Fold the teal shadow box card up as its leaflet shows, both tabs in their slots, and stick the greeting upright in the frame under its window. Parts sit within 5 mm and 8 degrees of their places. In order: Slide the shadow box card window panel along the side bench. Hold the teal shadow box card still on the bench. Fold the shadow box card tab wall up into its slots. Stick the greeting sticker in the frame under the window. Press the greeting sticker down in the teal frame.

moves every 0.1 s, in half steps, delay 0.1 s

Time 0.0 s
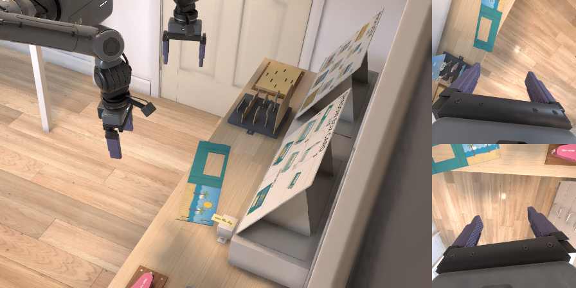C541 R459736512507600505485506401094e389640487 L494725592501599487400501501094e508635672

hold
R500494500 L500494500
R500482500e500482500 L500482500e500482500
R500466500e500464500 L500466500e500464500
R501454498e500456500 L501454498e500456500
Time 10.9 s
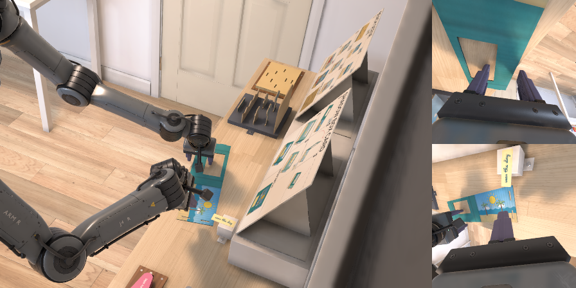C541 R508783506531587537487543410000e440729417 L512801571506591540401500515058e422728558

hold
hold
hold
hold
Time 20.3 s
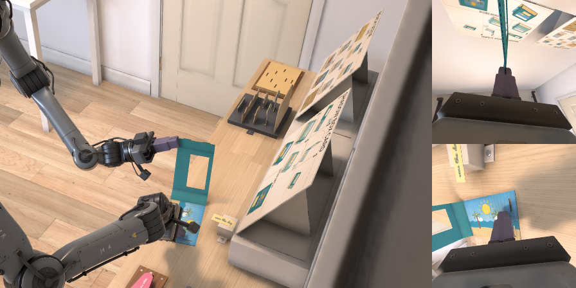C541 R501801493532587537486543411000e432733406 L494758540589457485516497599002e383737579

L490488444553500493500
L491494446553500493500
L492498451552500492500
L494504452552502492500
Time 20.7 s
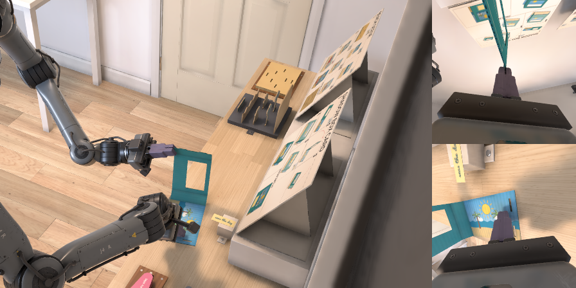C541 R501801493532587537486543411000e432733406 L492756528587461468514458590002e387734585

L492508451553500493500e530476528
L491518443553500493500
L490526433551500493500
L490534430545500495500
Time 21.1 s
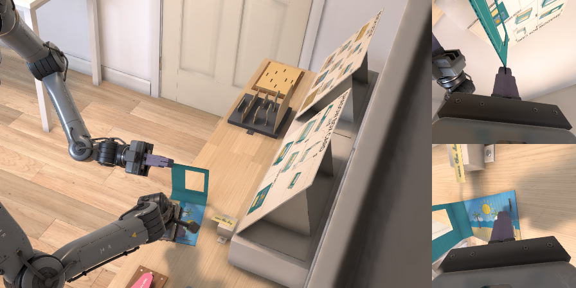C541 R501801493532587537486543411000e432732406 L490760515584471454510426566002e393730589

L489536434538500494500
L492528451527500496500
L496518471516500499500
L499510487
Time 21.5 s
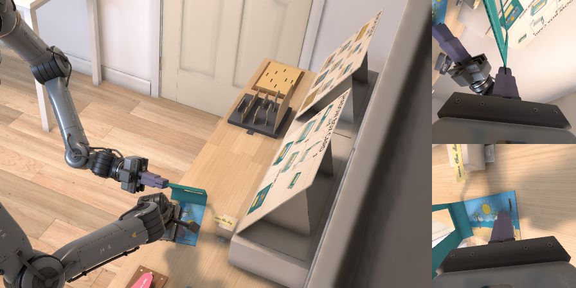C541 R501801493532587537486543411000e432732406 L488766504584479449507413549002e396731585

hold
hold
hold
R497500498
R496494495 L501502498503500499500
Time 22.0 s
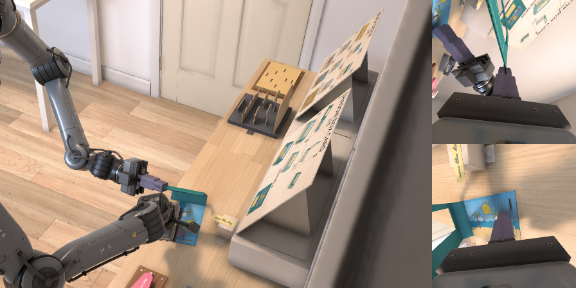C541 R501800493532587537486543411000e432732405 L488766504583479449508413548002e396732585

R494482484 L498508492507500500500
R496468471 L496516485513500499500
R493460449 L495528475519500496500
R491452438 L494540469528500495500
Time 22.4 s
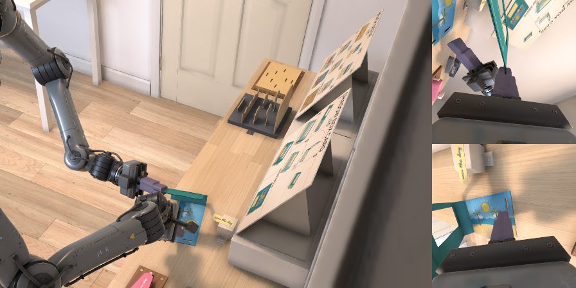C541 R500794486532587537486543411000e430732399 L488770500583483447506408540002e397732583

R492440444 L494548467533500494500
R495432465497500501500 L494552469535500495500
R499438502491498499500 L495552475532500495500e518506478
R504452537487496498500 L497546483527498496500
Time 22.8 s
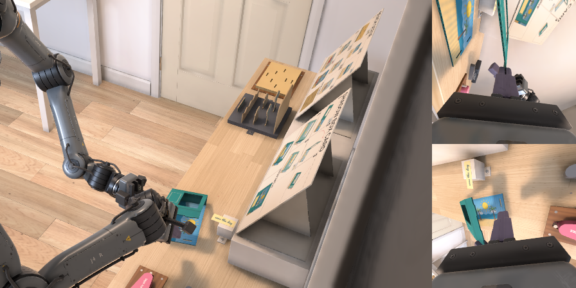C541 R499779480533589533487539409000e431729394 L486782493583494444502401513002e400734578

R507474571478492497500 L500532490519500496500
R508494588471488497500e557490619 L499520494513500499500
R508506598468488497500 L500508500
R509512596466488496500 L500504500502500501500
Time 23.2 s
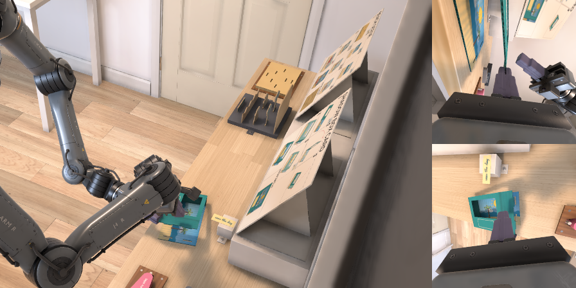C541 R501778499532593516496518402000e443727417 L486786492583497444501400505002e401734576

R511520580472490495500
R513528562478492497500
R516540537487496498500
R519548522494498498500
